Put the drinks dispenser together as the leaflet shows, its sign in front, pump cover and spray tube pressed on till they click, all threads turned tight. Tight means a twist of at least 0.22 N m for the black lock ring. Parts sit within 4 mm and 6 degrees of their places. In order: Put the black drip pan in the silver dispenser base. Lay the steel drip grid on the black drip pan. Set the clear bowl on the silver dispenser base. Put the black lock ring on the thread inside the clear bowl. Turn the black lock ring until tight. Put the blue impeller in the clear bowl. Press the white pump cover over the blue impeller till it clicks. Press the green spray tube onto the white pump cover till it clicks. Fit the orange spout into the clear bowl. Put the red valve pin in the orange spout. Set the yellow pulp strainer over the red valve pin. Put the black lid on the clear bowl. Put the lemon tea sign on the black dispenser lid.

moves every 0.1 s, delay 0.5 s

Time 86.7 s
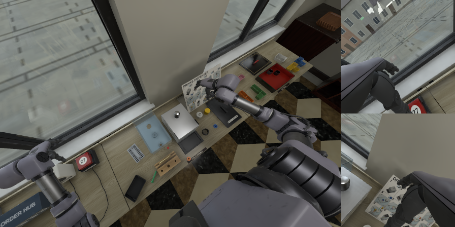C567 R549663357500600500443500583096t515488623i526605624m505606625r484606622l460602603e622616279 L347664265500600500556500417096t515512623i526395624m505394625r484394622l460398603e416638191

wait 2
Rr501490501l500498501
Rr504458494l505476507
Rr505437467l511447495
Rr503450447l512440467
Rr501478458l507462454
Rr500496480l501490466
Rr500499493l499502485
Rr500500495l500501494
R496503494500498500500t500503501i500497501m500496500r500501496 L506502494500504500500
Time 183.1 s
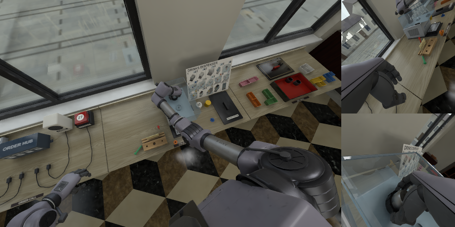C567 R503691368499600501578501563055t509512624i524581625m505583626r488543555l472540551e523638280 L383676228500600500482500402031t515476624i522431626m505431625r487430622l467430610e410614132

R502439502499499499500
R507441505499497499500l500500501
R519452515500490500500
R532466523500483500500
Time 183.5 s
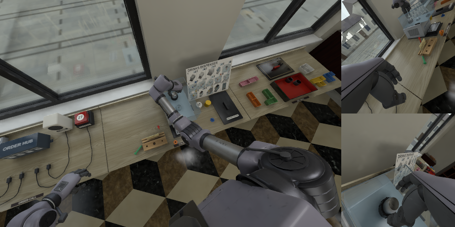C567 R503673368498600501578501563068t513506624i524588625m505590626r489540563l473539556e522637280 L383676228500600500482500402031t515476624i522431626m505431625r487430622l467430610e410614132

R543487526500477499500
R547504524500473500500
R546521510500470500500
R542531496501468500500
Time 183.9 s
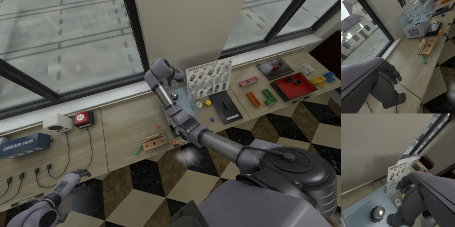C567 R504647369499600500576501564066t514506624i524587625m505587626r489540566l473538559e518632286 L383676228500600500482500402031t515476624i522431626m505431625r487430622l467430610e410614132

R537539484501468500500
R536543477501468500500
R534545474500468500500
R533545473500468500500
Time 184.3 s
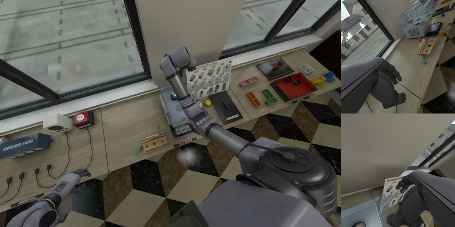C567 R521640379499600500552501585066t514506624i524587625m505587626r489540566l473538559e535634294 L383676228500600500482500402031t515476624i522431626m505431625r487430622l467430610e410614132

R533545473500468501500
R534546473499468501500
R534544474499469501500
R533544475500469501500
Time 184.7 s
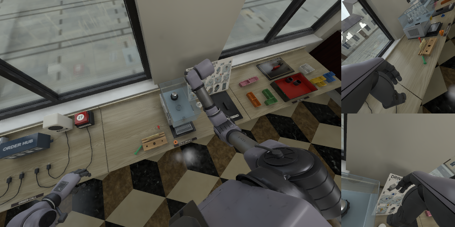C567 R537655374500600500507500600066t514506624i524587625m505587626r489540566l473538559e570643285 L383676228500600500482500402031t515476624i522431626m505431625r487430622l467430610e410614132

R532542476500471501500
R529538479500474501500
R526534482500477501500
R524531483499479500500
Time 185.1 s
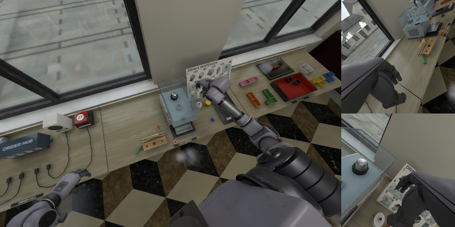C567 R551674363501600500460500592066t514506624i524587625m505587626r489540566l473538559e608633274 L383676228500600500482500402031t515476624i522431626m505431625r487430622l467430610e410614132

R522529483499480500500
R522528483500479500500
R523529483500478500500
R523530483500477500500
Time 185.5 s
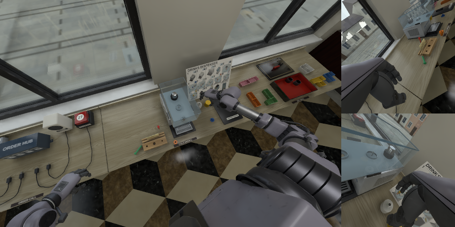C567 R564691353500600501425500566066t514506624i524587625m505587626r489540566l473538559e624618272 L383676228500600500482500402031t515476624i522431626m505431625r487430622l467430610e410614132

R523531482500477500500
R523531481500476500500
R520526484500480500500
R514519489500485499500
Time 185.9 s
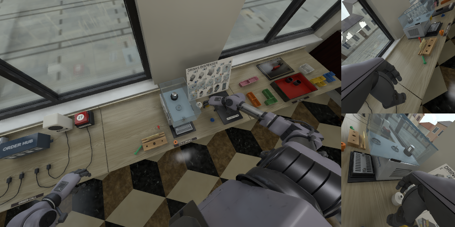C567 R574704346500600501408500540066t514506624i524587625m505587626r489540566l473538559e625616273 L383676228500600500482500402031t515476624i522431626m505431625r487430622l467430610e410614132

R508511494500492499500
hold
hold
hold
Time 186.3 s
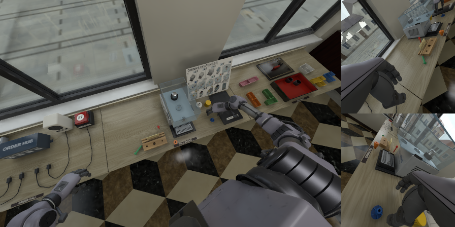C567 R584717338499600501400499507066t514506624i524587625m505587626r489540566l473538559e619623274 L383676228500600500482500402031t515476624i522431626m505431625r487430622l467430610e410614132

R500511501499499499500t501505500i500496500m500496500
R500521500t501506500i500495500m500495500
R497521500t500506500i500495500m500495500
R499515500t500505500i500495500m500495500
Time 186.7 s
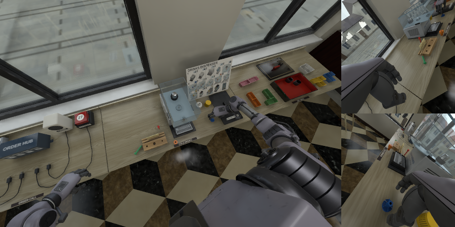C567 R588723335500600501400500494066t514506624i524587625m505587626r489540566l473538559e615627275 L383676228500600500482500402031t515476624i522431626m505431625r487430622l467430610e410614132

R501508500t500505500i500495500m500495500
Ri500495500m500495500
Rt500504500i500495500m500494500
Rt500504500i500495500m500494500
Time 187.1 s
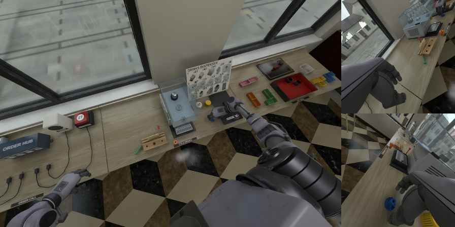C567 R588728335500600500400500493058t515511624i524583625m505583626r489540566l473538559e610630276 L383676228500600500482500402031t515476624i522431626m505431625r487430622l467430610e410614132

Rt500504500i500495500m500494500
Rt500504500i500495500m500494500
Rt500504500i500495500m500494500
Rt500504500i500495500m500494500
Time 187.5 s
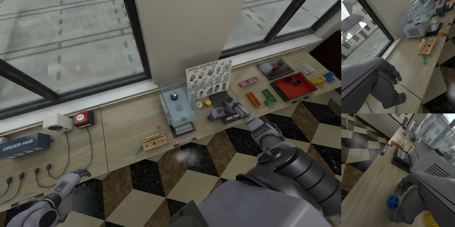C567 R588731335500600500400500493047t515516624i523577625m505577626r489540566l473538559e606633278 L383676228500600500482500402031t515476624i522431626m505431625r487430622l467430610e410614132

Rt500504500i500495500m500494500
Rt500504500i500495500m500494499
Rt500504500i500495500m500494499
Rt500504500i500495500m500495500
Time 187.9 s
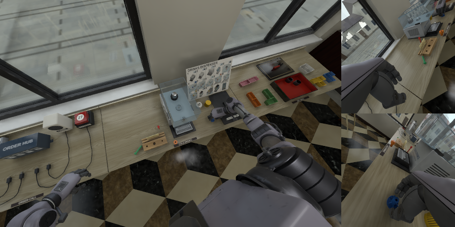C567 R588731335500600500400500493035t515520624i523571625m505569626r489540566l473538559e606633277 L383676228500600500482500402031t515476624i522431626m505431625r487430622l467430610e410614132

Rt500504500i500495500m500496500
Rt500504500i500495500m500495500
Rt500504500i499495500m500495500
Rt500505500i499494500m500495500
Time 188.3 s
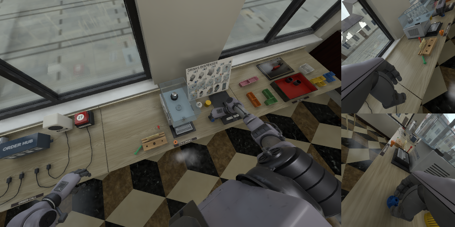C567 R588731335500600500400500493023t515525624i522565625m505562625r489540566l473538559e606633277 L383676228500600500482500402031t515476624i522431626m505431625r487430622l467430610e410614132

Rt500502500i499494500m500495500
Rt500504499i500498499m500499499
Rt501511497i500496498m500497498r500500498l500500498
Rt502518494i500494496m500494496r500500497
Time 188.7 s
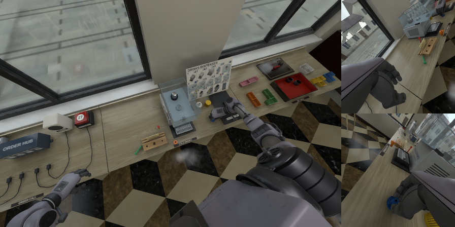C567 R588731335500600500400500493013t515530624i521559626m505556625r489540566l473538559e606633278 L383676228500600500482500402031t515476624i522431626m505431625r487430622l467430610e410614132

Rt502518494i499492496m500493496l500500497
Ri499490497m500491496r500500497
R499498501t501516495i499489497r500500497l500500498
R496487502500502500500l500500498
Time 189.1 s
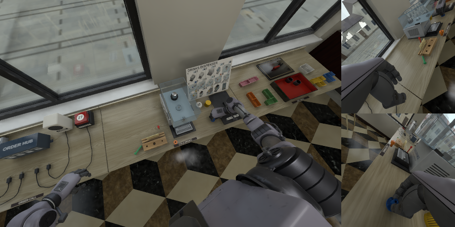C567 R588731335500600500400500493009t515530625i521556626m505553625r489540566l473538559e606632277 L383676228500600500482500402031t515476624i522431626m505431625r487430622l467430610e410614132

R492474504501504500500m500492496r500500497l500500498
R483461508501507500500
R475454512500508500500i499490496r500501497l500501498
R469449515500509501500
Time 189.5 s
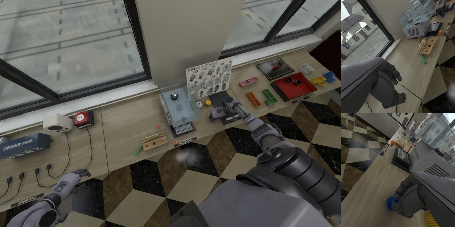C567 R588731335500600500400500493007t516533624i521557626m505553625r489540562l473538556e606633278 L383676228500600500482500402031t515476624i522431626m505431625r487430622l467430610e410614132

R468448516500509501500
R470450515500509501500r500501499l500501498
R469449515500510501500
R469448515500510501500
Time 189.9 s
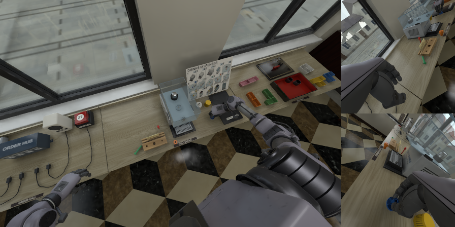C567 R582718338501600501400501500007t515532624i521556626m505552625r489540558l473538554e615627274 L383676228500600500482500402031t515476624i522431626m505431625r487430622l467430610e410614132

R470449515500510501500r500501499l500501499
R469448515500510501500
R469448516500509501500
R469449515500509500500
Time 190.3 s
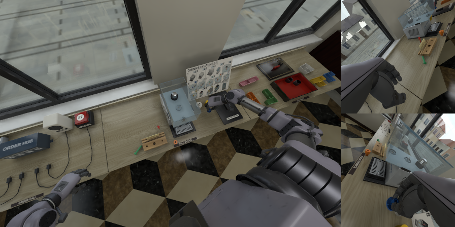C567 R569696344501600501401501514007t515532624i521556626m505552625r488542557l472539552e624614277 L383676228500600500482500402031t515476624i522431626m505431625r487430622l467430610e410614132

R469450515500510500500
R469449515500510501500
R470450515500509501500
R468450515501510500500
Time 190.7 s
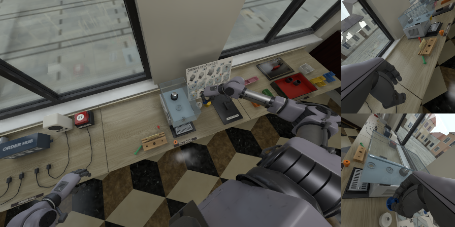C567 R556674351500600501404500528007t515532624i521556626m505552625r488543556l472540550e627601284 L383676228500600500482500402031t515476624i522431626m505431625r487430622l467430610e410614132

R465456513501510500500
R460477505500511500500
R458503496500512500500
R465530486500509500500
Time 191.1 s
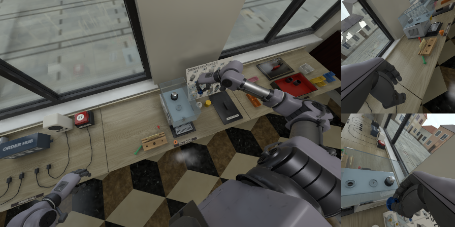C567 R543652357500600501409500541007t515532624i521556626m505552625r488543555l472540550e624602289 L383676228500600500482500402031t515476624i522431626m505431625r487430622l467430610e410614132

R475548480500506500500
R484558478500504499500
R485558478500504499500
R486554480500503500500
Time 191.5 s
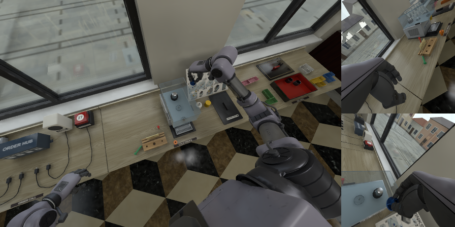C567 R527637361500600502416499555007t515532624i521556626m505552625r488543555l472540550e601623295 L383676228500600500482500402031t515476624i522431626m505431625r487430622l467430610e410614132

R487551481500503500500
R491541485
R493530489501501500500
R496522495501501500500
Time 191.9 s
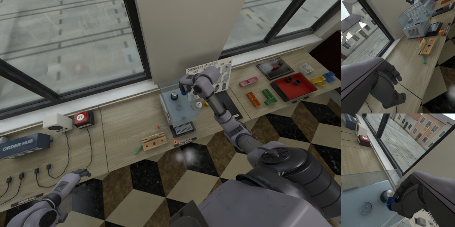C567 R517657353500600501422499562007t515532624i521556626m505552625r488543555l472540550e578644281 L383676228500600500482500402031t515476624i522431626m505431625r487430622l467430610e410614132

R498518497
R499511499
hold
R500500500
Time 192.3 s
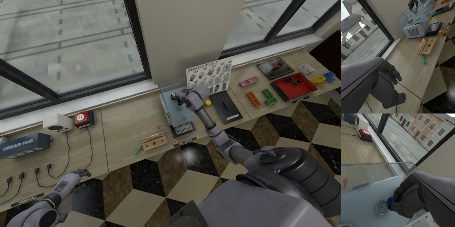C567 R512677346500600501424499565007t515532624i521556626m505552625r488543555l472540550e569652265 L383676228500600500482500402031t515476624i522431626m505431625r487430622l467430610e410614132

hold
hold
R501502500501500501500
R501503499503499502500
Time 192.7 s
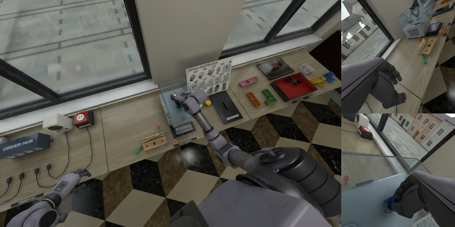C567 R511683345500600502425499566007t515532624i521556626m505552625r488543555l472540550e566653260 L383676228500600500482500402031t515476624i522431626m505431625r487430622l467430610e410614132

R501505499
R500505500
R500505500500500501500
R500506500
R500506500
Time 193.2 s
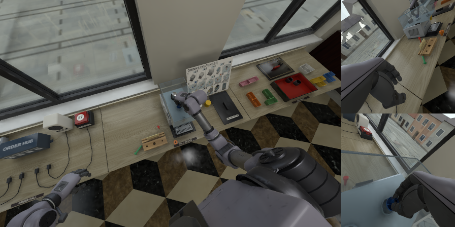C567 R511684345499600503425497566007t515532624i521556626m505552625r488543555l472540550e567653259 L383676228500600500482500402031t515476624i522431626m505431625r487430622l467430610e410614132

R500505500
R500505500
R500506500
R500505500
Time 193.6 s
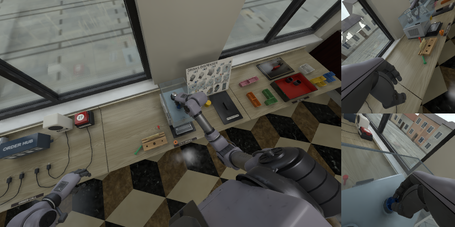C567 R512686345498600505424495565007t515532624i521556626m505552625r488543555l472540550e568653258 L383676228500600500482500402031t515476624i522431626m505431625r487430622l467430610e410614132

R500504500
R500503500
hold
hold
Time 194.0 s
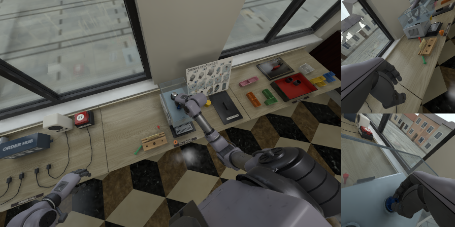C567 R512688345498600505424495565007t515532624i521556626m505552625r488543555l472540550e568654257 L383676228500600500482500402031t515476624i522431626m505431625r487430622l467430610e410614132

hold
R500500500500501500500t500509498i500495498m500496498
Rt500499500i500499500m500499500
R500500499501501500500i500501500m500501500
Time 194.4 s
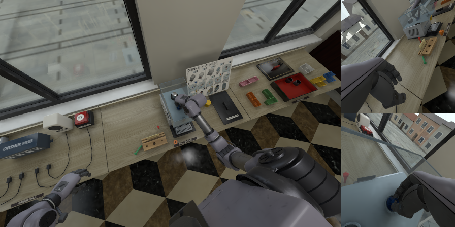C567 R511690345498600505424495565007t515532624i521556626m505552625r488543555l472540550e568654257 L383676228500600500482500402031t515476624i522431626m505431625r487430622l467430610e410614132

Ri500501500
Rt500500499i500501500m500501500
R500498500t500499500i500501500m500501500
R500486500t500495500i500505499m500505499r500500501
R501471501t500493500i501511499m500513499r500498505l500499504
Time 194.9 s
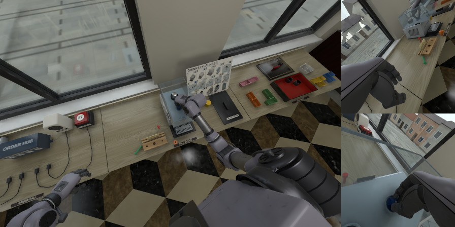C567 R511690345498600505425495566009t515531624i521557626m505553626r488543555l472540550e568654257 L383676228500600500482500402031t515476624i522431626m505431625r487430622l467430610e410614132

R505455503t500490500i501512500m500516499r500497506l500499505
R510446506499500499500t500490500i501512500m500514500r500498507l500499504
R519444510498500499500t500491500i501508500m500510500r500499505l500499504
R527448514t500495500r500500504l500499504
